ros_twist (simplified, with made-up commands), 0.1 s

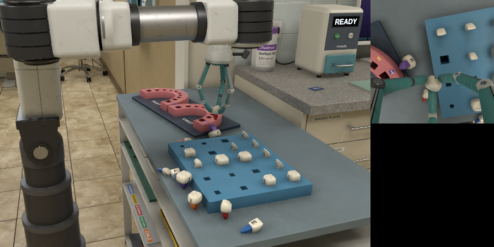R 513 107 129, 0 1 -100, -64 -77 -1, 20, tips 0 -15 199, 15 9 199, -14 9 199. Base. Camera 67 -936 527, 29 88 -37, 95 -31 2

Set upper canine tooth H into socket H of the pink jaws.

twist: {linear: {x: 0.002, y: 0.012, z: -0.001}, angular: {x: 0.00, y: 0.00, z: 0.00}}
gripper: {position: 0.005}
thumb: {thumb_x: 0.000, thumb_y: 0.000, thumb_z: 0.000}
index: {index_x: 0.000, index_y: 0.000, index_z: 0.000}
middle: {middle_x: 0.000, middle_y: 0.000, middle_z: 0.000}
cmd_vel: {linear: {x: 0.000, y: 0.217}, angular: {z: 0.00}}
